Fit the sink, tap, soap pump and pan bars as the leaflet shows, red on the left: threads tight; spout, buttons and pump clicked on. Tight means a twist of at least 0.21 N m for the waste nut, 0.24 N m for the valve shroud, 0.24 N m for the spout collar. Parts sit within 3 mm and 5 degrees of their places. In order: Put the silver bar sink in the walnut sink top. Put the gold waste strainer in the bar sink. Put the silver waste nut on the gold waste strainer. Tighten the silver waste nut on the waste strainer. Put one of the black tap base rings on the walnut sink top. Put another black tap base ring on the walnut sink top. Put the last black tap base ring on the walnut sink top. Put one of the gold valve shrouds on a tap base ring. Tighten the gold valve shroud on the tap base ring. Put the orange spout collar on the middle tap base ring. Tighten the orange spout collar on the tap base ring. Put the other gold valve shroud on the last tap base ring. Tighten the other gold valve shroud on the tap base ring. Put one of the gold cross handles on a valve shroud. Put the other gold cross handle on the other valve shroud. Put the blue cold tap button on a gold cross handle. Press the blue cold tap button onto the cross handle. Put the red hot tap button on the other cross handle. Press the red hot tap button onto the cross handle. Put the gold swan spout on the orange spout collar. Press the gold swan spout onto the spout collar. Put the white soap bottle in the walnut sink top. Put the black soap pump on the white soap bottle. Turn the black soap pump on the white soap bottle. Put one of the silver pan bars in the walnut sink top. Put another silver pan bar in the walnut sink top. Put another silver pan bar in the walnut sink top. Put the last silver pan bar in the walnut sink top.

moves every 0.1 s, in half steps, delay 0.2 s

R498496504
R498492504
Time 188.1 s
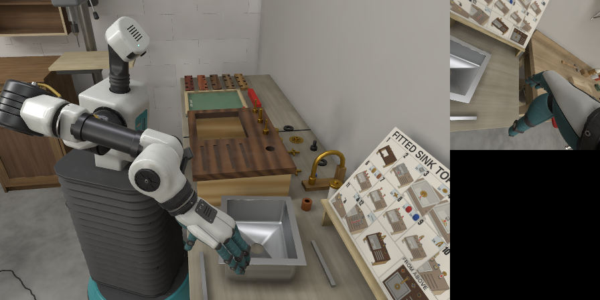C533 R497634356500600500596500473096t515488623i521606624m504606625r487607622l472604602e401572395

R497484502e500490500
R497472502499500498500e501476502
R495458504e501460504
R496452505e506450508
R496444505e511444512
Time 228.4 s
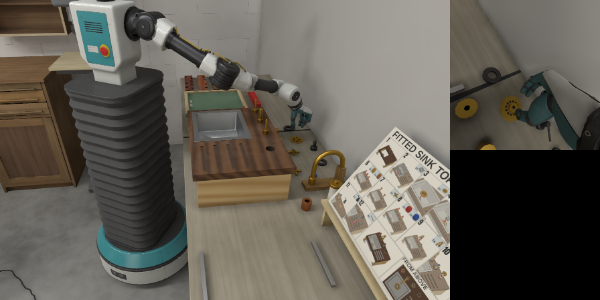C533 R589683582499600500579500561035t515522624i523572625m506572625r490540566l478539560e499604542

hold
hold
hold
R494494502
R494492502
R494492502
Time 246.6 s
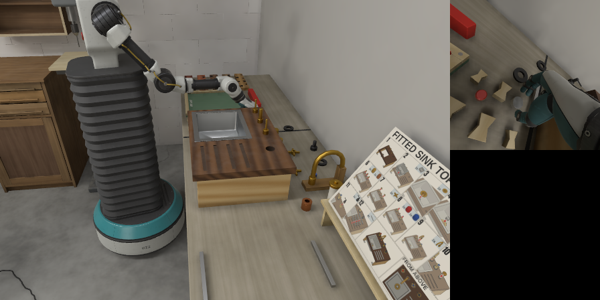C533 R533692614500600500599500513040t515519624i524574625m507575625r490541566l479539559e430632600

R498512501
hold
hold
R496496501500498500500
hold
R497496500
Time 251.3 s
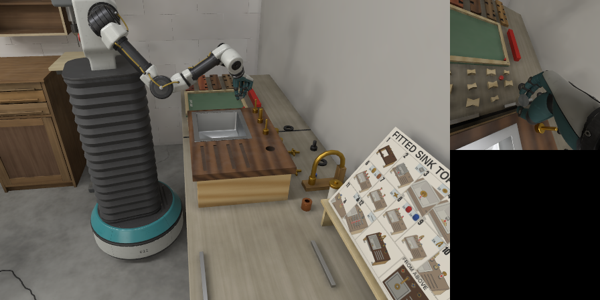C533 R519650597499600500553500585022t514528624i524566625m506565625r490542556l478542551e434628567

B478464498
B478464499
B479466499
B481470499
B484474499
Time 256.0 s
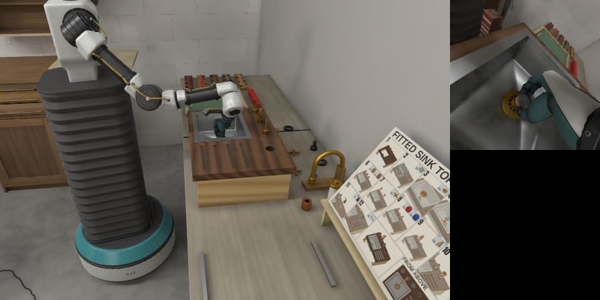C533 R497677550499600500470500595022t514528624i524566625m506564625r490543556l478542551e430623531

R498496501499502498500t501516495i499492498m500492497
R498496501499506498500t501517495
R498496501499520498500t501518495i498491498
R498496501500540500500
R497498500500572500500
R497498500499600498500
R496498501499614498500
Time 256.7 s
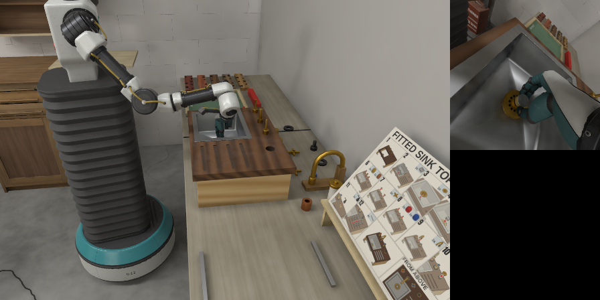C533 R497677550499600500488500599022t514528624i523566625m507564625r490543556l478542551e426626528

R497498502499616498500
R498498504499614498500
R498498504499614498500
R500496503499614498500t504518495m499491497
R500498503499616498500
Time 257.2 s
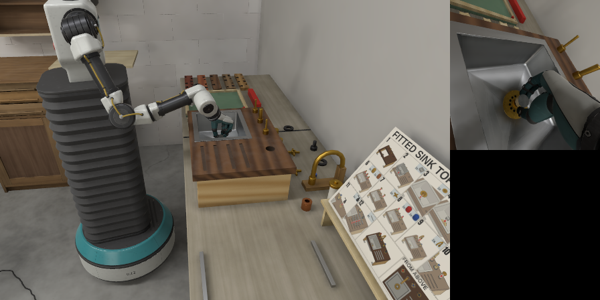C533 R496678549499600500574501568022t513528624i523565625m507564625r490543556l478542551e404638520

R500498503497616500500
R500498503497618500500
R500498503497620500500
R501496504497620500500
R501498504498620501500
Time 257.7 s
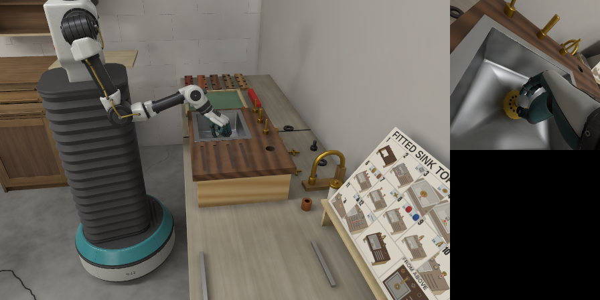C533 R496678549500600501597501476022t514527624i523565625m506564625r490543556l478542551e395646541

R501498504497622502500
R502496503497622502500
R502496503497620502500
R502496503498620501500
R501496502498620501500t506519494
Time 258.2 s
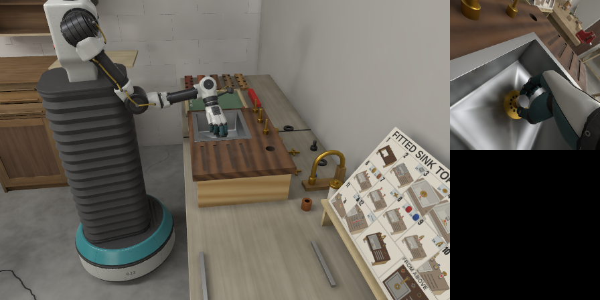C533 R496678549500600501531501405022t513527624i523565625m506564625r490543556l478542551e407639559

R500494503498588501500
R500494503498544501500
hold
hold
R498496501501498502500t505516496i500492498m500492497
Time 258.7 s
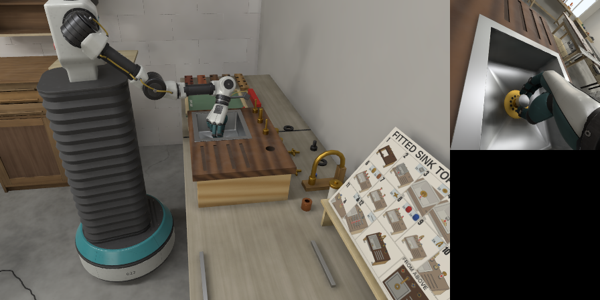C533 R496678550500600499462499407022t513528624i523565625m506565625r490543556l478542551e426625564

R498496501501494502500t502507498i500496499m500496499
R498496501501480502500t499500500i500501500m500501500
R498496501501460502500t499498500i499503500m500503500
R498498501501426502500t500497500i499504500m500504500
R497498502500400500500
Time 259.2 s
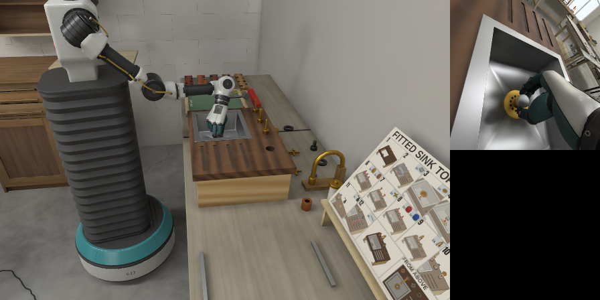C533 R496678550500600500470500405025t513526624i523567625m506566626r490543556l478542551e425626564

R494496502500384500500i500501500
R496494501500382500500m500501500r500499502l500499501
R497496500500380500500t501500500l500499504
R498498501500380500500i501500500r500498506l500499503
R498498501502380499500t501500500r500499504l501499505
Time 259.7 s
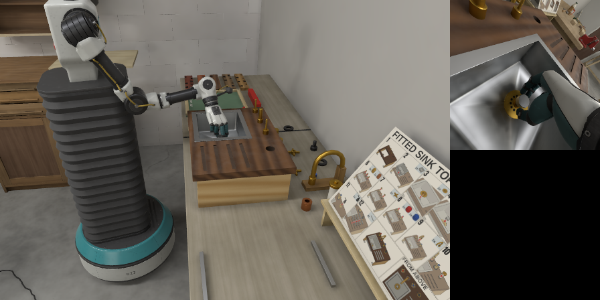C533 R496678550499600500554501416030t513524624i523570625m506569626r490542557l478541552e406640559

R498496501502380499500t501500500l501500503
R498496501502382499500r500500502l500500503
R500496503502384499500r500500502l500500502
R500498503503386500500r500500502
R498498501501386502500r500500502l501500501
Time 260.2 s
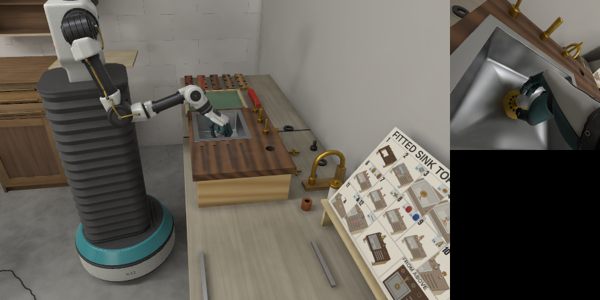C533 R496678549499600499600501501030t515524624i524570625m506570626r490541563l478540557e395646540

R498498501501386502500r500500502
R498496501502384503500
R500496503502386503500l500499501
R500494503504386502500
R500494503504386502500
